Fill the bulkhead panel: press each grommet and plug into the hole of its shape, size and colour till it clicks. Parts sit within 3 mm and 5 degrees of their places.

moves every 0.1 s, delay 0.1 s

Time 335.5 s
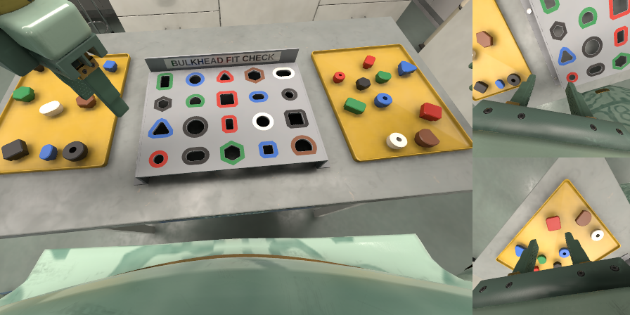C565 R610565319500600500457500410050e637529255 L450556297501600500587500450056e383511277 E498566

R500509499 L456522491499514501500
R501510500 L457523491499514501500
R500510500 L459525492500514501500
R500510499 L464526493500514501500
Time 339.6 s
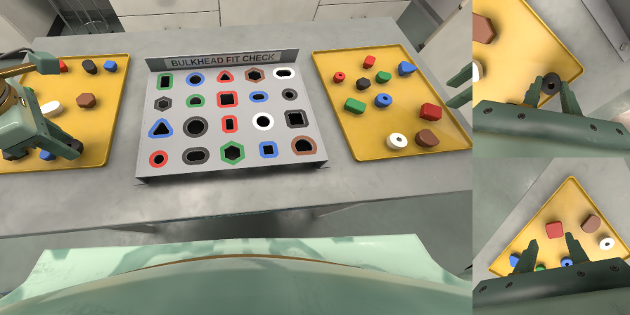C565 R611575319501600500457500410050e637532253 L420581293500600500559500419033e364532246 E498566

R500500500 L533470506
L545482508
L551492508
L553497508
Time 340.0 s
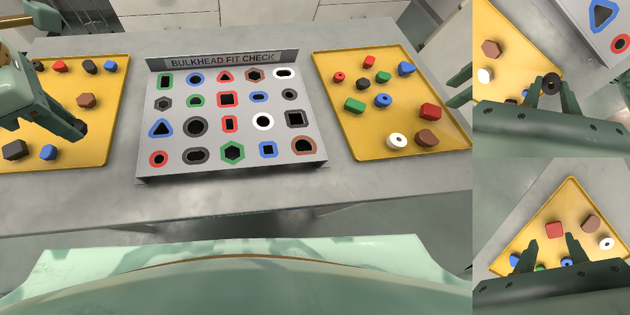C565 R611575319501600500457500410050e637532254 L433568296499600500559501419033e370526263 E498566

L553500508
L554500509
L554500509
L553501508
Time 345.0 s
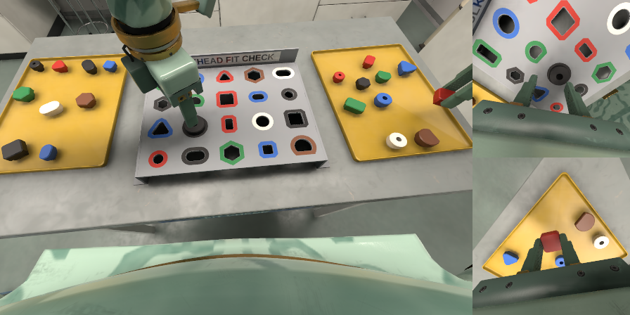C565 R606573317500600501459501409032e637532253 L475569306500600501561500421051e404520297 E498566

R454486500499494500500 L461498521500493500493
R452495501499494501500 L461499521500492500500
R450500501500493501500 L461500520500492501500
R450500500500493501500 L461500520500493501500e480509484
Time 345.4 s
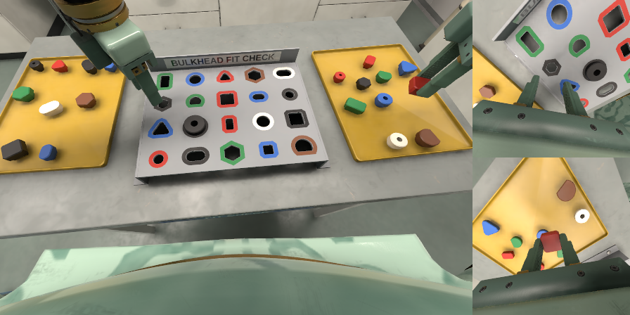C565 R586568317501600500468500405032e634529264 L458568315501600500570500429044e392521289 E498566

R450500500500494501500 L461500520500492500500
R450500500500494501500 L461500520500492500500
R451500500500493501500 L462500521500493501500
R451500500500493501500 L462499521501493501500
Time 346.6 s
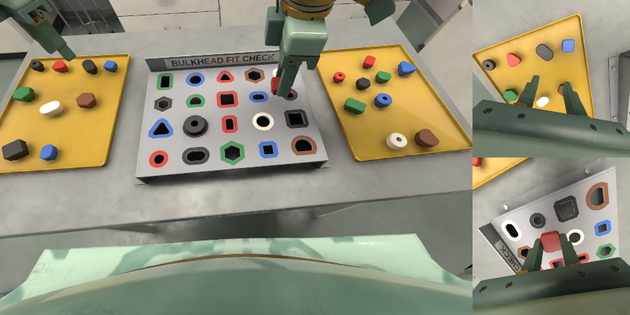C565 R520568318501600500498500400032e592527306 L405568343501600500590499457044e379527277 E498566

R453501500501494501500 L464506519500493501500
R457504501500494501500 L468515518500492501500
R466507501500494501500 L477520514501493501500
R480509500500495501500 L489518507501495501500
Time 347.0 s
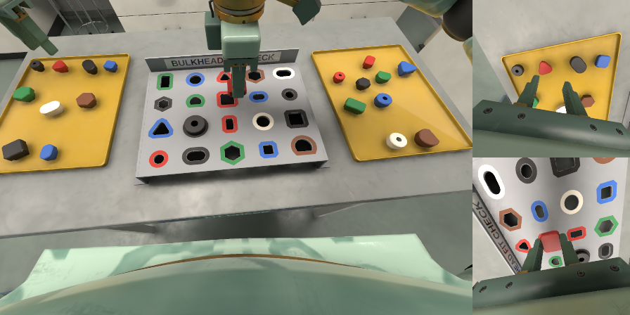C565 R500570319500600500508500400032e572527312 L390573351501600499595499468044e381529280 E498566

R492507500 L497511502501497501500
hold
R501500500501500500500
hold
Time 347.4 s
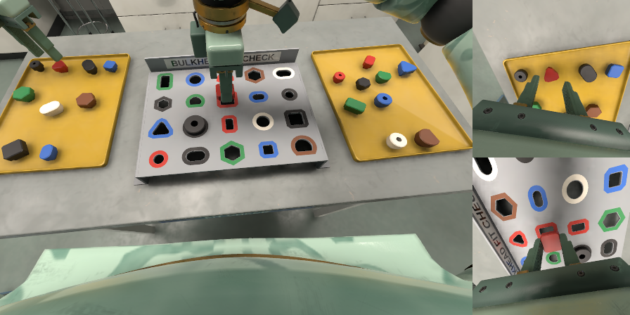C565 R496572319500600500511500401032e567529312 L388578353500600500596500472044e382532281 E498566

hold
R502502503 L502504501
R503505506 L502509501
R502506505 L502513501
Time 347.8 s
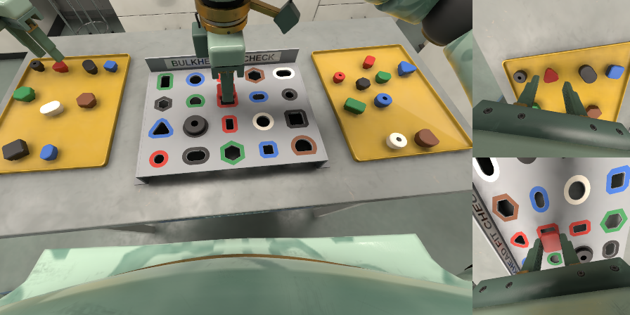C565 R497573320500600500511500401032e568529312 L388579353500600500596500472044e382532281 E498566

R500506502 L500514500
R500507499 L500511499
R500508499 L500508499
R500509499 L501504500
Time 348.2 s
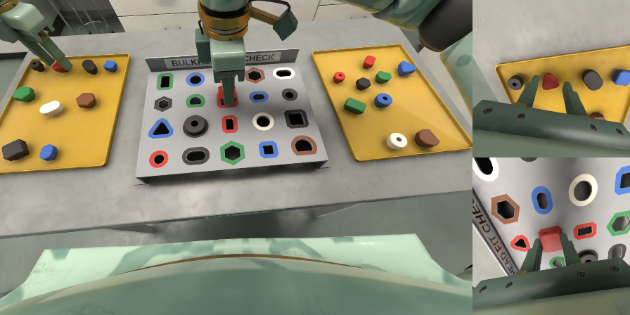C565 R497576321500600500511500401034e568531312 L388585353500600500596500472044e382535281 E498566

R500510499 L501501499500500500460
R501511500 L500500499500500500460
R501509500 L500500499500500500471
R501506500500500500500 L500500500
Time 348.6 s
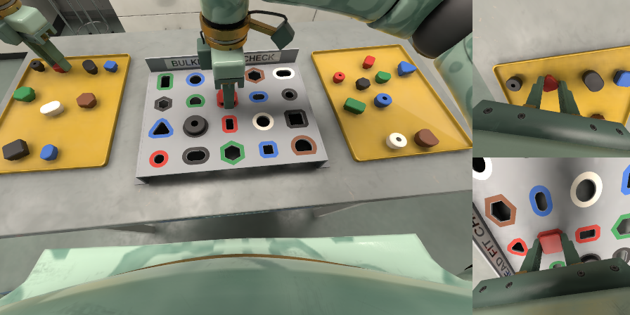C565 R497579321500600500511500401035e568533313 L388586353500600500596500472026e382536281 E498566

R501501500
R501497499
R500494499
hold
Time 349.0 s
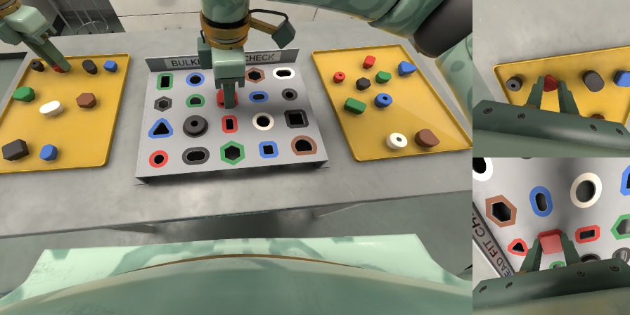C565 R497579321500600500511500401035e568533312 L388585353500600500596500472026e382536281 E498566

R500498500
hold
hold
R500501499
R500503499500500500510
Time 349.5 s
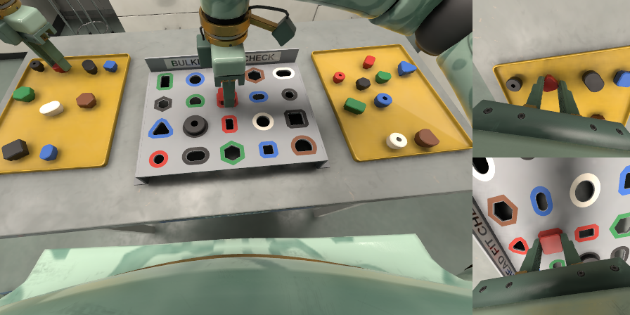C565 R497578321500600500511500401035e568532312 L388585353500600500596500472026e382536281 E498566

R500503500
hold
hold
R500498499
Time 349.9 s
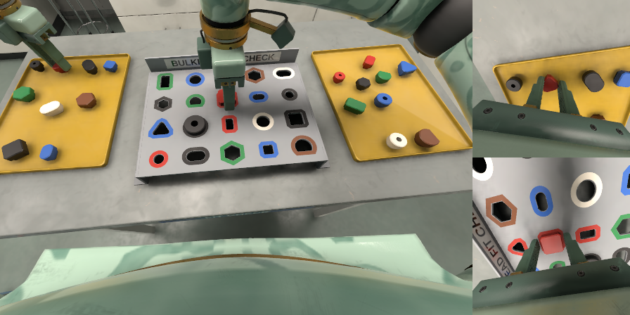C565 R497579321500600500511500401045e568533312 L388585353500600500596500472026e382536281 E498566

R500491499
R500485499
R500489499
hold
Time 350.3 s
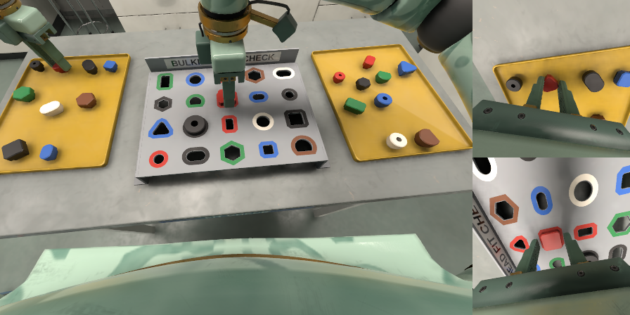C565 R497576321500600500511500401045e568531312 L388585353500600500596500472026e382536281 E498566

hold
R500500500500500500460
R500500500500500500460
R500500500500500500467
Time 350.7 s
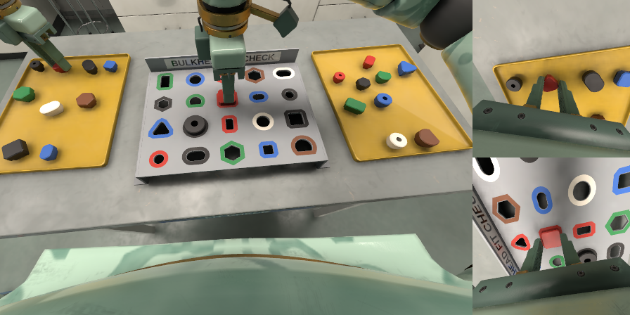C565 R497575321500600500511500401018e568530312 L388585353500600500596500472026e382536281 E498566

hold
R501500499
R501503499
R500507499
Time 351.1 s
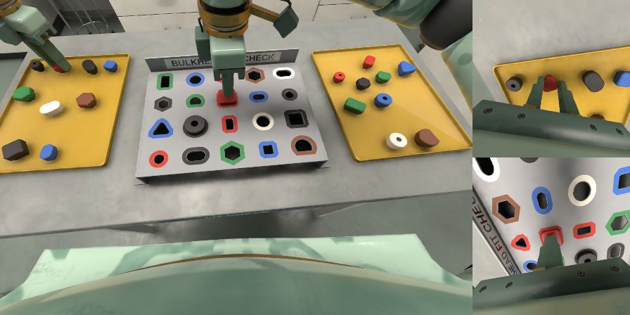C565 R497575321500600500511500401000e568530312 L388585353500600500596500472026e382536281 E498566

R500509500
R500509500
R500512500
R500514500
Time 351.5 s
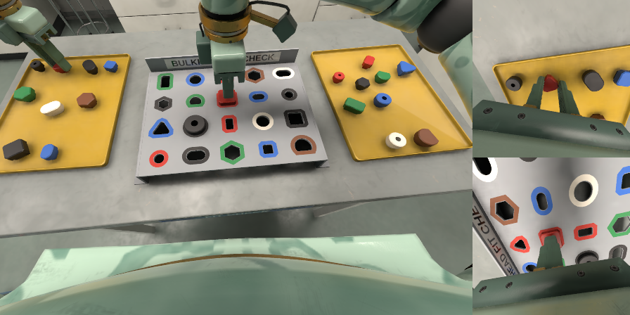C565 R497577321500600500511500401000e568531313 L388586353500600500596500472026e382536282 E498566

R500510499
R500505499
R500499499
R500495499
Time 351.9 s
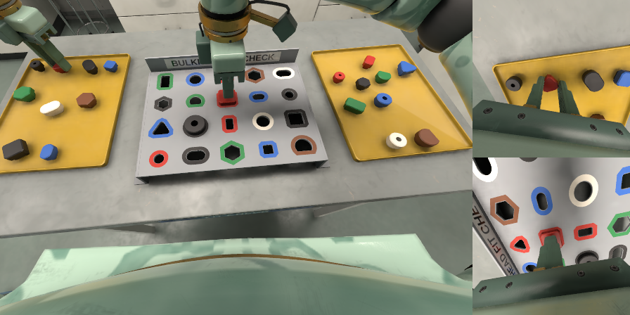C565 R497576321500600500511500401000e568531313 L388585353500600500596500472026e382536281 E498566

hold
R500497500
hold
hold
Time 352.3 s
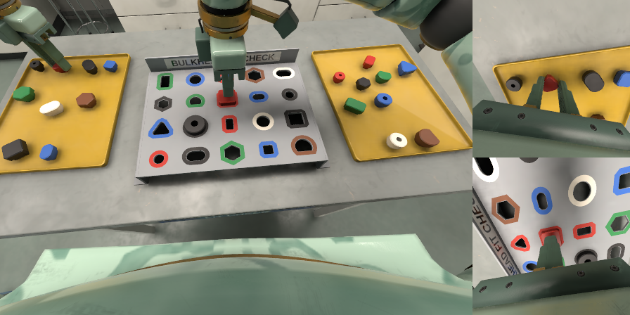C565 R497575321500600500511500401000e568530312 L388585353500600500596500472026e382536281 E498566

hold
R500499499500500500540
R500500499500500500540
R500500499500500500538
hold
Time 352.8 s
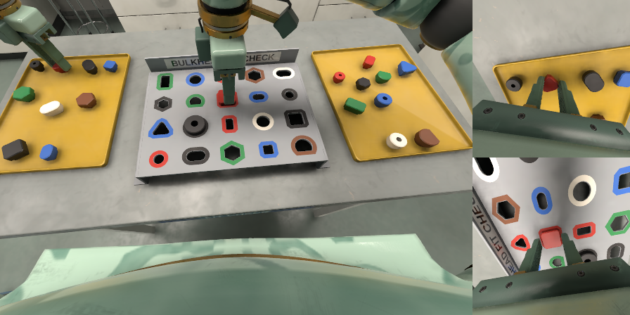C565 R497575321500600500511500401045e568530312 L388585353500600500596500472026e382536281 E498566

R500500500
R500505500
R500510499
R500508500
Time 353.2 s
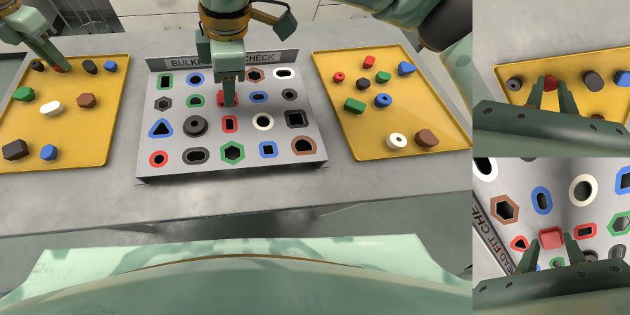C565 R497577321500600500511500401045e568531312 L388585353500600500596500472026e382536281 E498566

R500504500
hold
hold
R500500500500500500460
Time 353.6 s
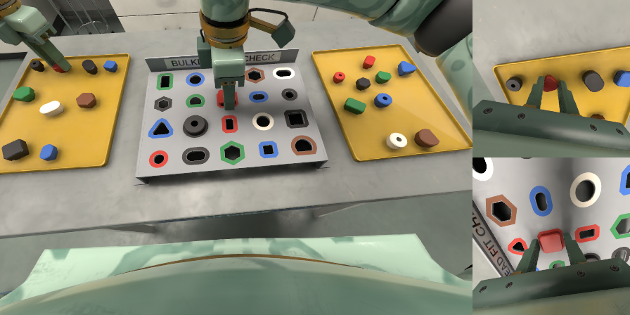C565 R497579321500600500511500401045e568532312 L388585353500600500596500472026e382536281 E498566

R500500500500500500460
R500499499500500500461
hold
hold
R500498500
R500497500
hold
hold
R500496500501500500510
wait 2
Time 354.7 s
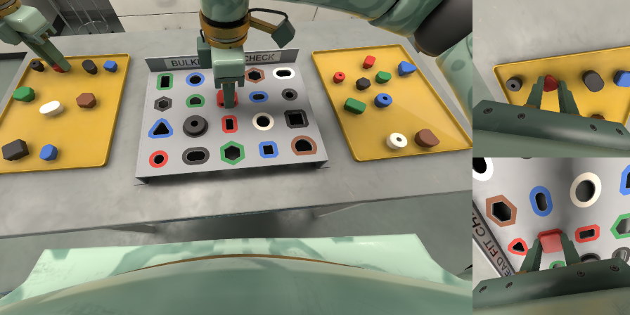C565 R497579321500600500511500401035e568532312 L388585353500600500596500472026e382536281 E498566

hold
hold
hold
R500496499 L501494499
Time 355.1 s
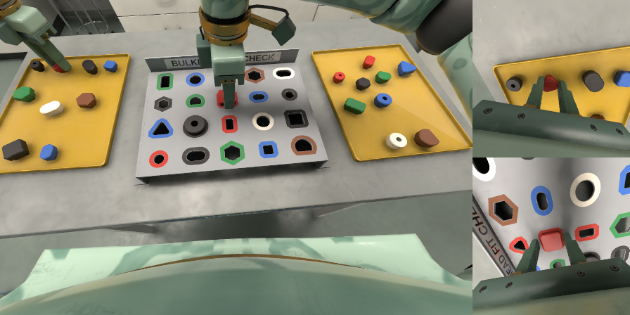C565 R497578321500600500511500401045e568532312 L388586353500600500596500472026e382536281 E498566

R500488499 L501483499
R507483500500499500500 L504470499
R519483502500498500500 L508460498
R529487505500497500500 L518458497500501500500
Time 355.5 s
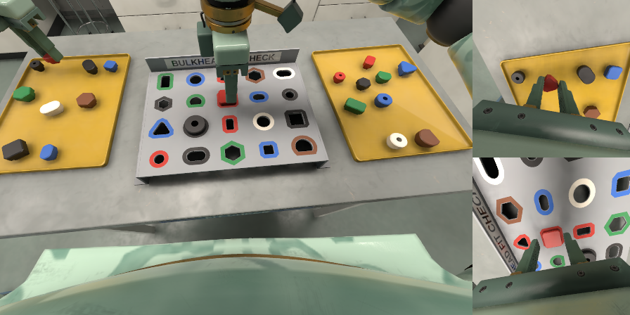C565 R499573321500600500512500401045e569529312 L390576353500600500596500472026e382533281 E498566

R533493507500497500500 L530463495
R534497507500496499497 L539474494500502500500
R534498507500496499500 L546487492
R534499508500496500500 L550496491499501499500
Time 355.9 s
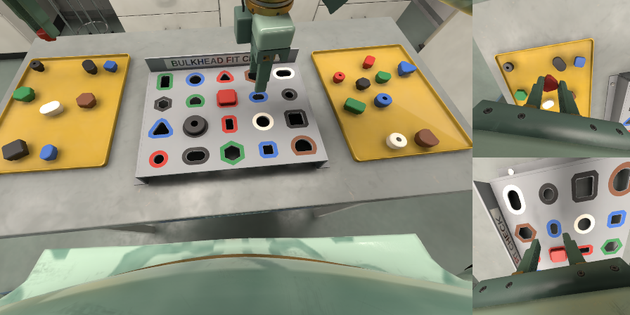C565 R514570324500600500517500402042e581526310 L404562351500600501595501469026e384525282 E498566

R534500508500496500500 L551499491499502499500
R534500507500496500500 L551500492
R535499507500496499500 L551500491500502499500
R535499507500496499500 L551499491
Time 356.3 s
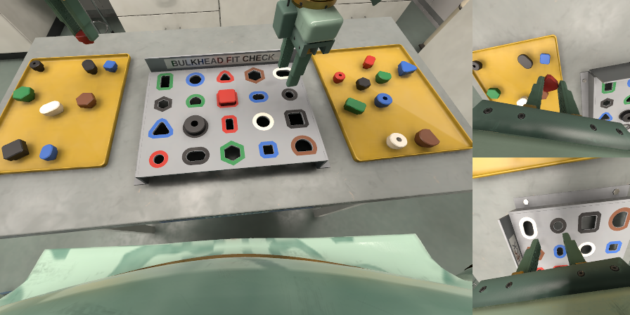C565 R529570328499600500524500403042e595525305 L426562347500600500595500467026e388522286 E498566

R534499507500496500500 L551499491500501500500
R534500507501496500500 L550499492500502500500
R534500507501496499500 L550499492
R533499507500496499500 L550500491500502499500
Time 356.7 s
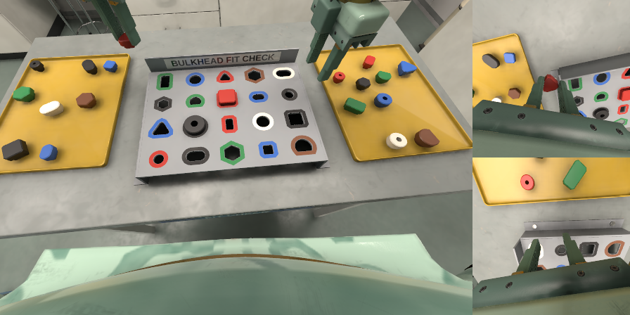C565 R544570331500600500530500405042e606525298 L449562344500600500594500465026e397519292 E498566

R533499507500496500500 L550500491
R535499507500497500500 L550499492500502500500
R535499507500497499500 L550499492e534498514
R534500507501496499500 L551500491
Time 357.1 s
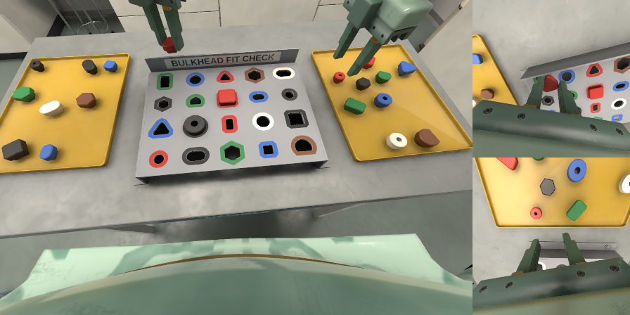C565 R559570335500600500535500406042e614524291 L471562340500600500593500462026e410516299 E498566

R533503507501496500500 L549501492501502499500
R532507506500496500500 L543507493
R529514506500496499500 L533519494500502499500
R521518505500497499500 L519524496
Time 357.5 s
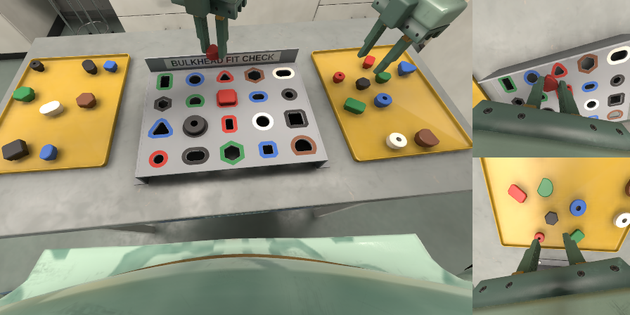C565 R575573338500600500542500409042e622526284 L493566337500600500592500460026e428517305 E498566

R511517503500498500500 L507520499500501500500
R503512500501498500500 L501511499
L499504499
R500500499
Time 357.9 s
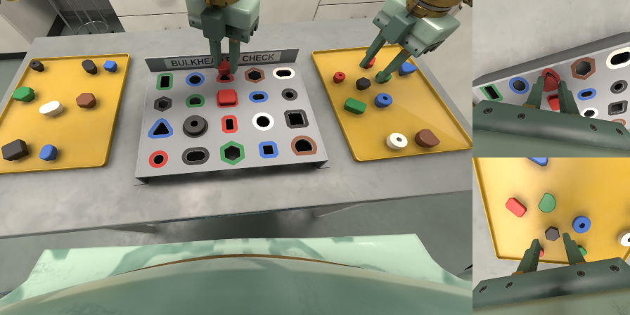C565 R578579339500600500545500411042e623528282 L495572336500600500591500459027e429521306 E498566

hold
hold
R500504498 L500502499
R501509498 L500504499
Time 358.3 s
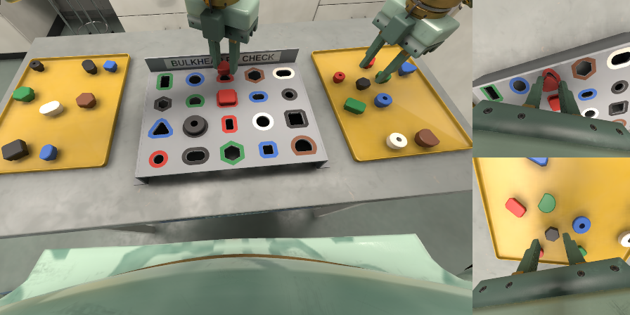C565 R578579339500600501545501410042e623528282 L495572336500600500591500459028e429521306 E498566

R501512499 L500506499
R500513499 L500507499
R500511499 L500509499
R500508499 L500511499
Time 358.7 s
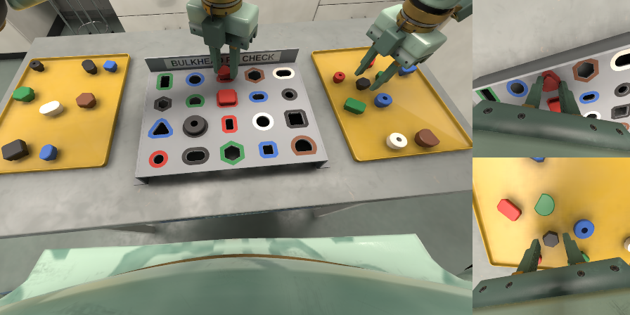C565 R579585338500600500545500410042e624530282 L495576336500600500591500459029e429523306 E498566

R500504499 L500511499
R500501500500500500460 L500511499
R499500500500500500460 L500507499
R499501501499500500473 L500503499
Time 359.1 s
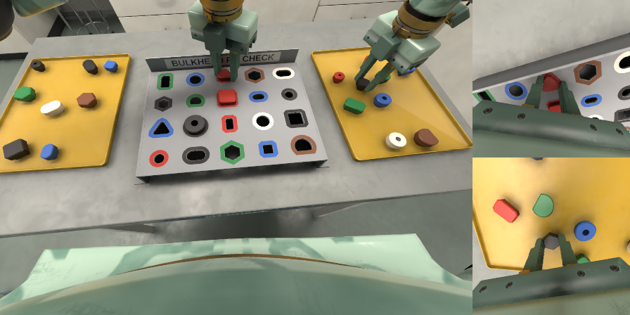C565 R579587339500600501545501410026e624532282 L495578337500600501591500459029e429524307 E498566

L500499499
R500501500 L500496499
hold
hold
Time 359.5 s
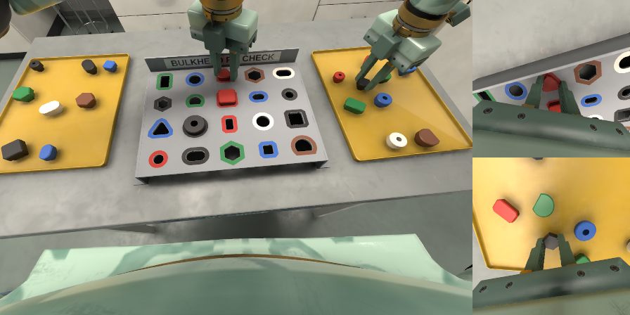C565 R579586338500600500545500410024e623531282 L495577336500600500591500459029e429524306 E498566

L500495499500500500511
hold
L500498499
hold
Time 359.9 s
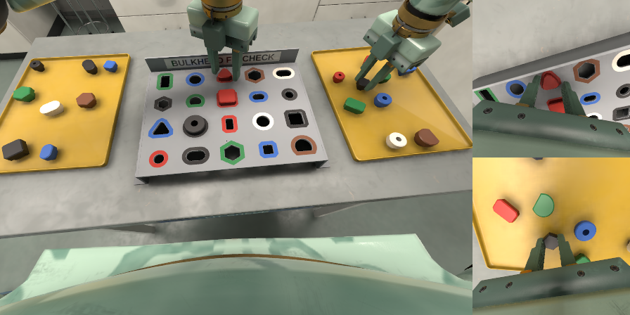C565 R579586338500600500545500410024e623531282 L495576336500600501591500459040e429523306 E498566

R500499500 L500499500
R499490500 L500492499
R497478499 L498483499
R490466497 L490476499500501500500
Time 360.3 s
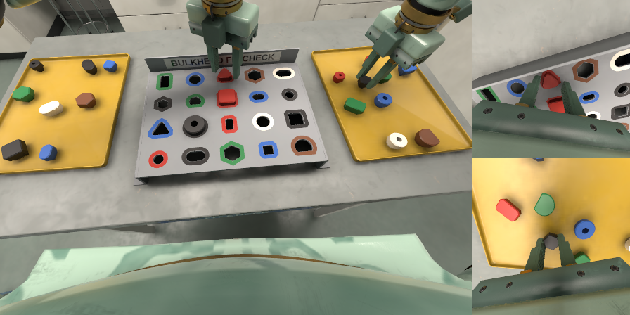C565 R578583338500600500544500410024e623531282 L495574336500600500591500459040e429522306 E498566

R480461495500499500500 L480474498
R467468493500498499500 L464482498500502500500e468495492
R457480491500498499500 L451493497500503500510
R451491491500498500500 L446500497499503500500
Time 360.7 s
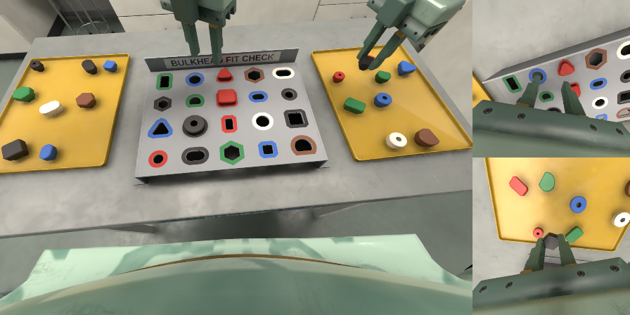C565 R567569336501600500546500411024e620524286 L483565336500600501590500457040e421517303 E498566

R449497491500497501500e476496522 L445500497499503500500
R450500490 L446500496499503500500
R450500490500498501500 L446500496500503500500
R449500490500498501500 L445500497500503500500
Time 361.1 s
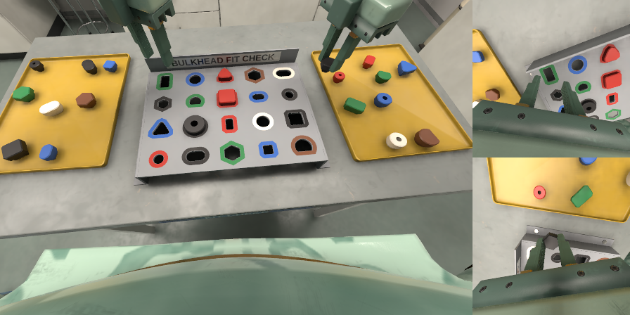C565 R545568332501600500549500413024e609522296 L459565334501600500588499453040e401519295 E498566

R449500490500498500500 L445500497499503501500
R450500491500498500500 L446500496499503501500
R450499491500498501500 L447500496500503500500
R450499490500498501500 L447499497500503500500
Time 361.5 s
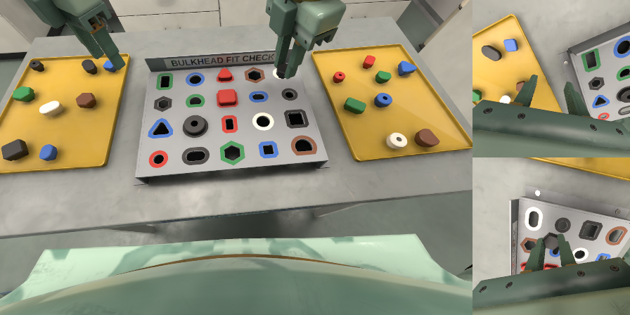C565 R522568328501600500552500414024e592522305 L434565333501600500586499449050e385522283 E498566

R450500490500498501500 L446499497500502501500
R450500490500497501500 L446500497500502501500
R450499490 L446500497500503501500
R450499490500498500500 L447499497500503500500
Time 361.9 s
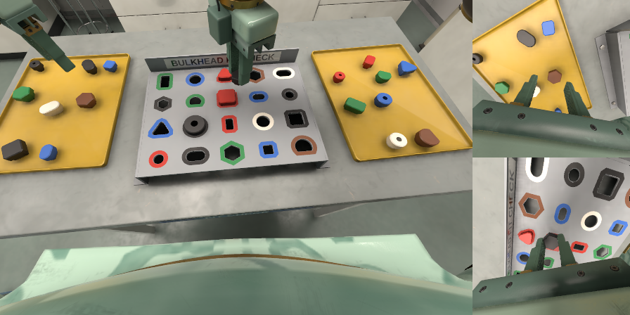C565 R500568324501600500555500416024e573522311 L410565332501600500584499445050e375525272 E498566

R450499490500498500500 L446500497500503500500
R450500491500498501500 L446503497500503501500
R451501491500498501500 L449507497500503501500
R456505491500498501500 L460517497500503501500
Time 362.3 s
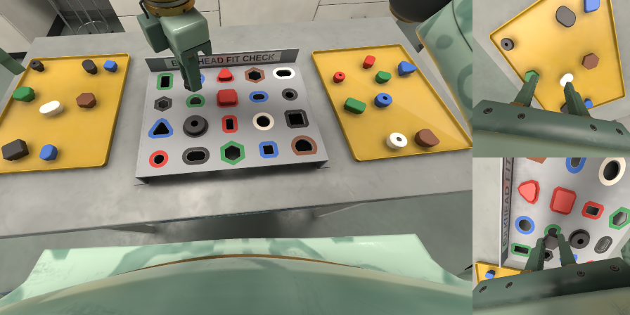C565 R478568320501600500557499418024e551521311 L386566331501600500581499441050e370528263 E498566

R462509493501498501500 L470525498500502501500
R477511496 L485524499500502501500
R490511498500499500500 L495518500501502500500
R498507500 L500508500
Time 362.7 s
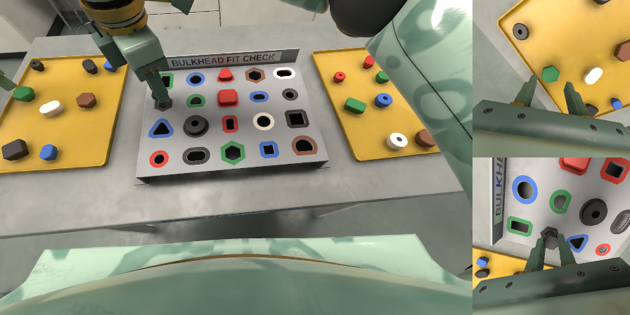C565 R464572317501600500559500419024e535523307 L375576330500600499579499438050e368532259 E498566

hold
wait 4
L501500500
hold
hold
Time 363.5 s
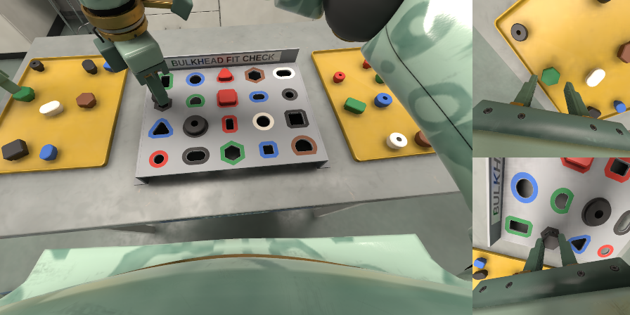C565 R463574318501600500559500420027e534524307 L375578330501600500578500438050e368533258 E498566

hold
R499501500 L500504500
R499504500 L500509500
R499506500 L500512500
R500507500 L500513500
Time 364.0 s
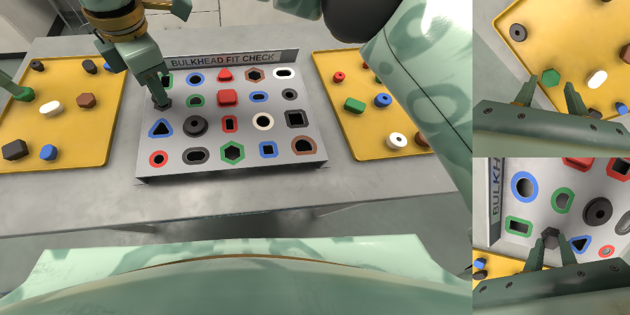C565 R463575318501600500559500420027e534525307 L375580330500600500578500438050e368534259 E498566

R501509500 L500511499
R501510500 L500508499
R500511499
R500512499 L501501500500500501460
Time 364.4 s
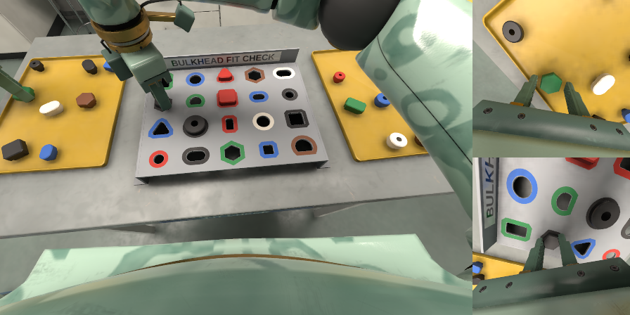C565 R463578318500600500559500420027e534527308 L375585331501600500578500438050e368536258 E498566

R500508499500500500500 L500501500500500501460
R500504499 L500501500500500500460
R500500499 L500500500500500500490
R500497499 L500500500500500500490
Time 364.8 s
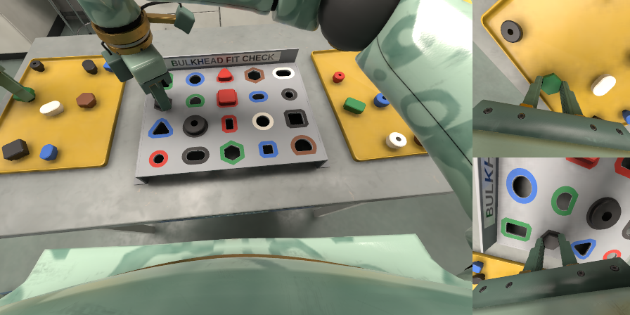C565 R463578318500600501559501420027e534527308 L375585330500600500578500438032e368536258 E498566

R500496499 L500500500500500500490
L500500500500500500490
hold
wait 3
R500496499499500500510
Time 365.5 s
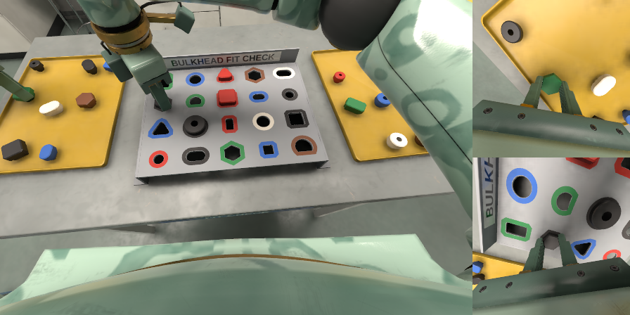C565 R463578318500600501559501420027e534527307 L375585330500600500578500438031e368536258 E498566

hold
R501498500500500500500
hold
R501496500 L500494499
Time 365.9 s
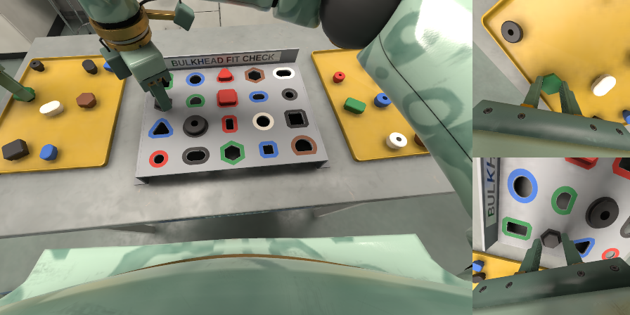C565 R463577318500600500559500420037e534526308 L375585331500600500578500438031e368536258 E498566

R500487499 L501484499
R507480500500499500500 L506471498
R519476503500498500500 L514462495500501500500
R530479507500497500500 L526464492500502500500
